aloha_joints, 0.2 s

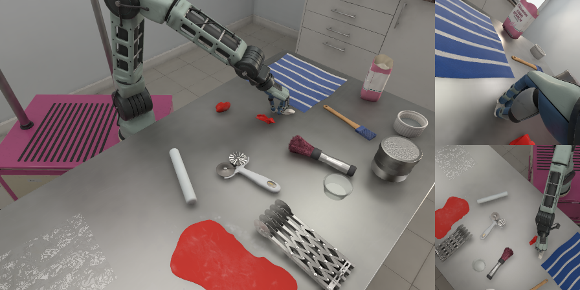R joints 52 10 36 112 10 21 -24, 833 -230 14, 4 -1 -100, 100 -5 4, 7, tips 12 26 105, 18 45 106, 3 45 106, -11 42 102, -23 43 92. Camera 626 -1106 697, -1 71 -71, 100 1 0
[0.909, 0.181, 0.629, 1.961, 0.178, 0.372, -0.423, 0.08, 0.012, 0.026, 0.105, 0.018, 0.045, 0.106, 0.003, 0.045, 0.106, -0.011, 0.042, 0.102, -0.023, 0.043, 0.092]

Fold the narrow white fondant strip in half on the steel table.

[0.908, 0.185, 0.629, 1.968, 0.177, 0.367, -0.422, 0.00, 0.012, 0.030, 0.104, 0.018, 0.041, 0.105, 0.003, 0.044, 0.106, -0.011, 0.038, 0.102, -0.023, 0.040, 0.092]
